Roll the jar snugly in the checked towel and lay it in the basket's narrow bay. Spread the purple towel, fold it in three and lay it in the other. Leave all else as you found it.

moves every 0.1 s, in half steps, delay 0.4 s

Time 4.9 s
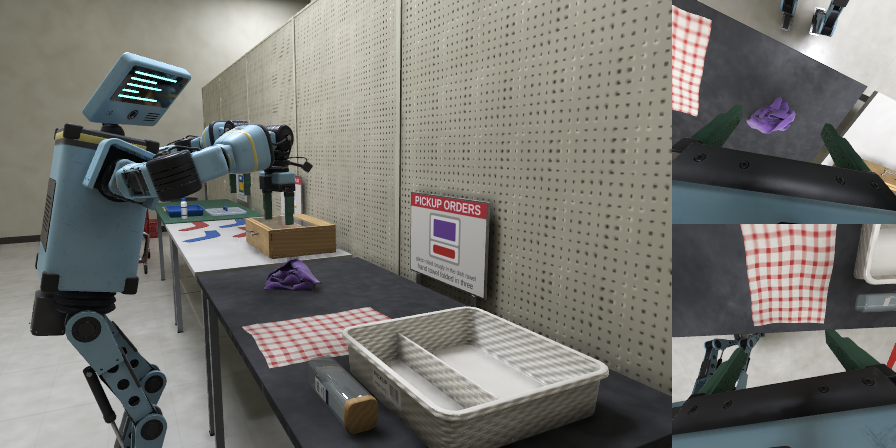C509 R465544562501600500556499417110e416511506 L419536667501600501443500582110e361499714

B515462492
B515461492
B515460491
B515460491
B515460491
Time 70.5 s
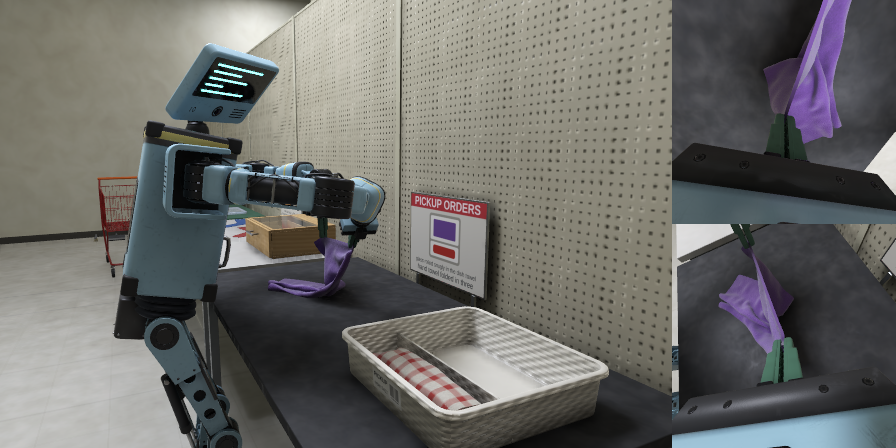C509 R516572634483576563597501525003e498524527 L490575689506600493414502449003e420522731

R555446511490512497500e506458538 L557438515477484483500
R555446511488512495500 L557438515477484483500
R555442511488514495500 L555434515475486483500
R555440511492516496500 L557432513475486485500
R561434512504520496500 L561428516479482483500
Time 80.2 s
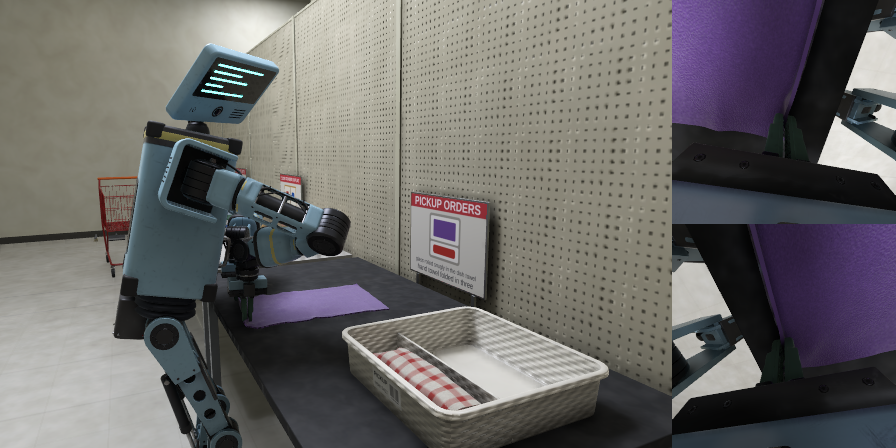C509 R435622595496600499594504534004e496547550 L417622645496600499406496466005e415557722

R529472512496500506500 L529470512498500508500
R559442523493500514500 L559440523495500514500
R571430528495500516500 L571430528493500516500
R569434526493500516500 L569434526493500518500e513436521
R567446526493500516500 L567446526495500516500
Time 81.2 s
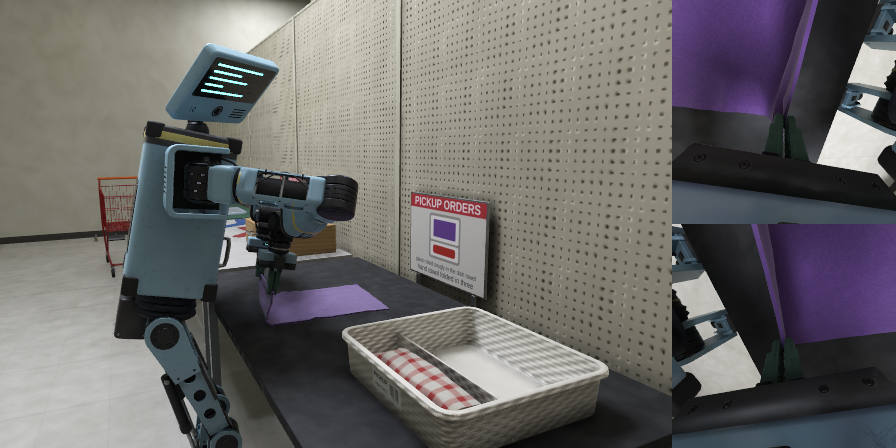C509 R454604602480598492592521533004e501526542 L436604653480598493408479467005e419540728

R569530526493500518500 L569530526493500520500
R563532526493500518500e498526542 L563532524493500518500
R555534521493500516500e495526546 L555534521495500514500
R549538519495500512500e492530544 L549536519495500510500
R543538516498500508500 L541538516498500508500
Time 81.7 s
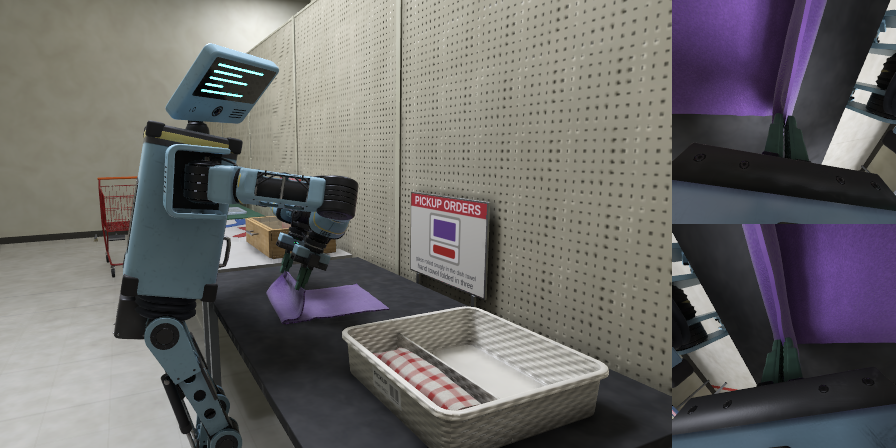C509 R475607610463592485586540530002e500531547 L457607661462591485414459470005e426542721

R537542514496500508500 L537542514497500510500
R533542514496500508500 L535542512497500510500
R529534512498500508523 L529536512498500508521
R522520509 L522520509
R514506505 L514506507
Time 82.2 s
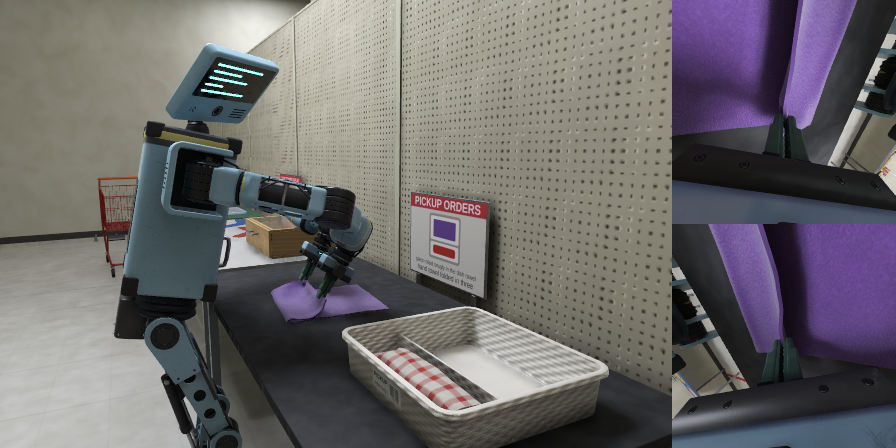C509 R489617615451585481580553528002e498539560 L470617666451585481420447472005e433547709

R512500505 L510500505
R512498505500500498500 L510498505502500498500
R516480507505500488500 L518480507505500488500
R522462507509500476500 L524462507509500476500
R526458509512500471500e520446467 L526458509512500471500
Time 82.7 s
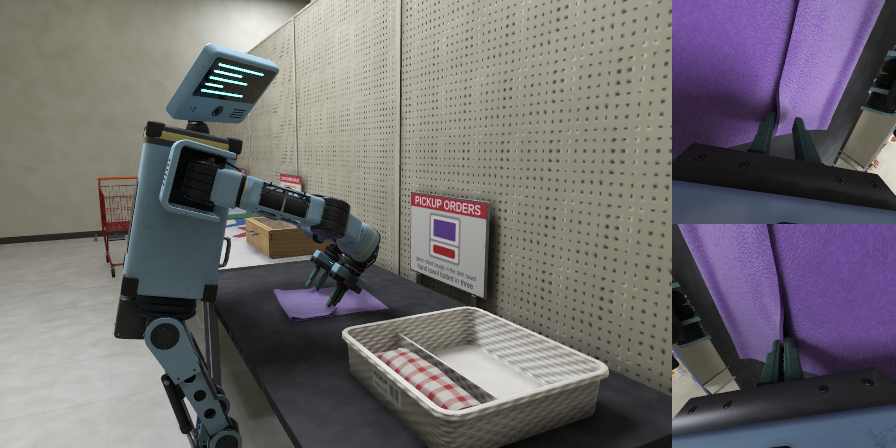C509 R495622618447582480578557527017e495544566 L477622669447582479423443473026e437550700

R527470512512500471505 L527468512512500471505
R539484516509500474500 L539484518510500472500
R553496521507500476505 L553496523507500476505
R566500530509500478500 L567502528507498478500
R576500534509500478505 L576500532509500478504
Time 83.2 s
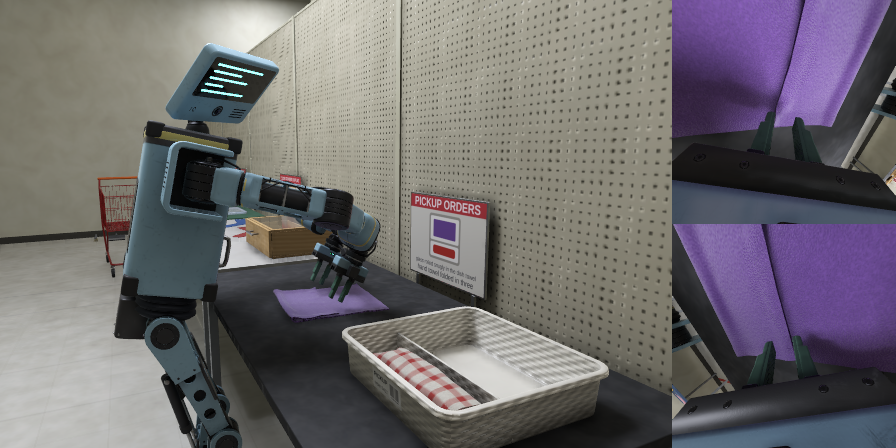C509 R500615620462592486586540531027e499534560 L482615671462591486414459470027e435542709

R582502537509500476500e494496536 L582500535509500476500
R584502539509500476504e492496542 L584502535509500476505
R580500537509500476500e492500538 L580502535509500476500
R568502530507500478500 L568502530507500478500
R539500516505500486500 L539500516505500486500
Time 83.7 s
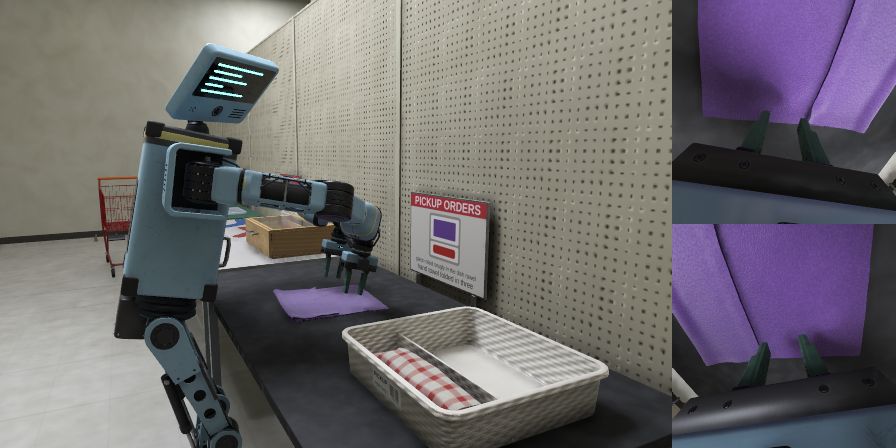C509 R517614627483598493593518533040e498532566 L499614678483598494407482467040e439539705

L514498505
hold
hold
B501500500
B507500500
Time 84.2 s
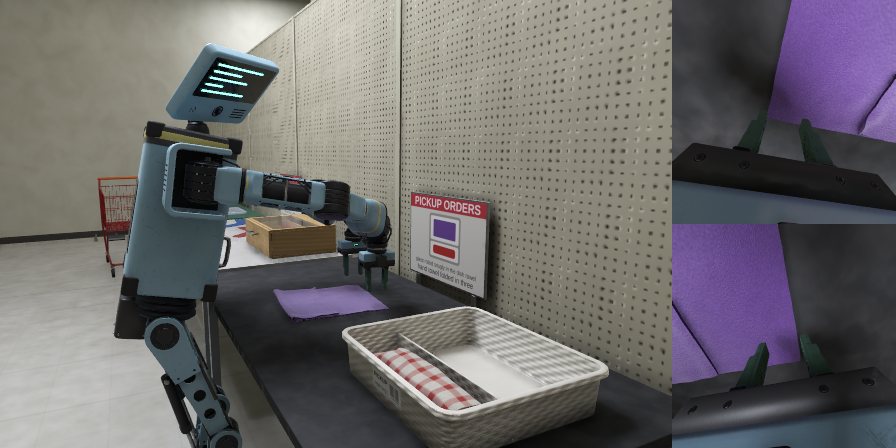C509 R534614635500600500594500534044e497532572 L515614685500600500406500466045e442539698

B514500500
B516500500
hold
hold
hold
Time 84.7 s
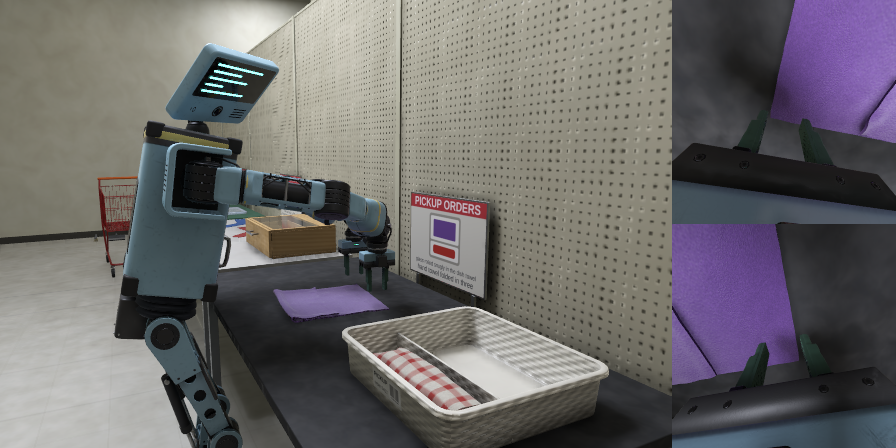C509 R535613635501600500594500533044e499532573 L517613686500600500406500466045e445539700

hold
hold
hold
hold
hold
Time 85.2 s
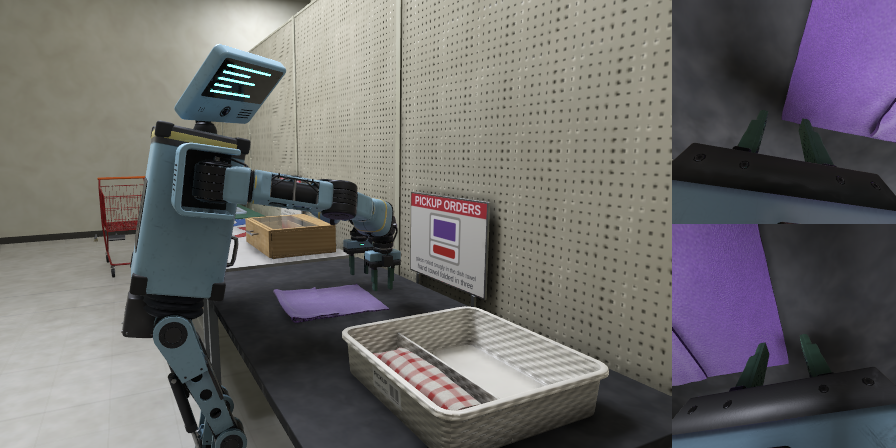C509 R538613636500600500594500533044e501532574 L520613687500600500406500466045e447539700

R499520480 L496520494
R500542464 L495542488500502500500
R500550462500502500500 L495550486
R502542472 L497542490
R499542484 L496542496
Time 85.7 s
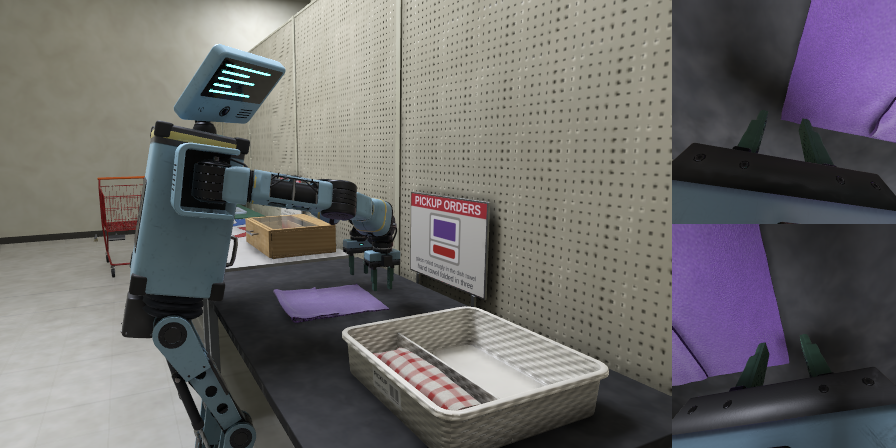C509 R538614636500600500594500534044e502533573 L520614687500600500406500466045e447540700

R498540496 L498540500
R500522502 L502524500
hold
hold
R494520500500500500489 L496516498500500500489
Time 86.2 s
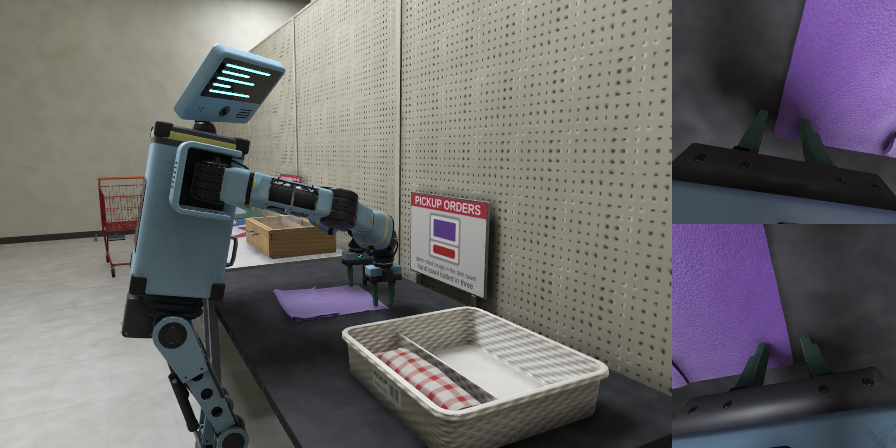C509 R538626629500600500595500533045e501539570 L519626685500600500406500467045e447546694

R490520497500500500478 L492514498500500498478
R490518497 L494514500
R496518498502500496490 L496512502500500496490
R492516498500500498490 L492512500500500498490
R492516496500500498492 L494512500502500498493
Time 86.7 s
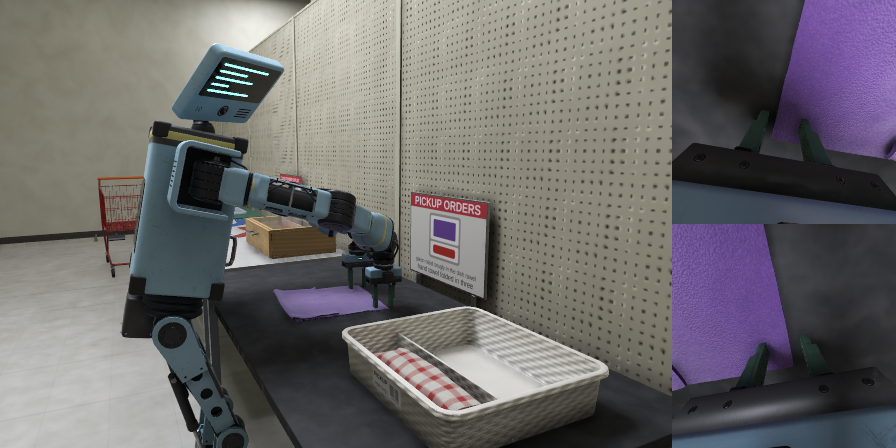C509 R537626628499600499594501533032e501540570 L517626684498600500406498467028e447546695

R490514495500500498494e502496492 L490510499502500500494
R490514495e502496494 L490510499500500500500
R492514496
R492510494 L492506500
R482492491500500496500 L482486495502500496500
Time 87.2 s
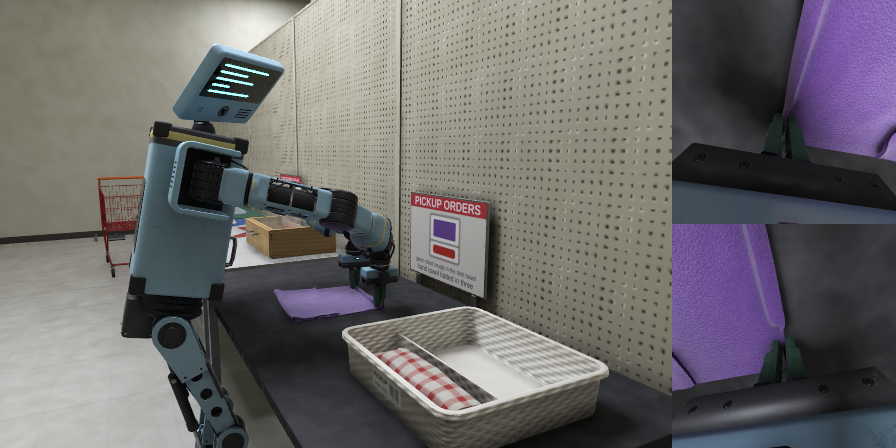C509 R535626628500600500595500533006e502538566 L515626683500600500405500467005e445546700

R473474486502500492500 L474468493504500492490
R480474491502500494500 L482470495502500492500
R492488496 L492488498
hold
hold
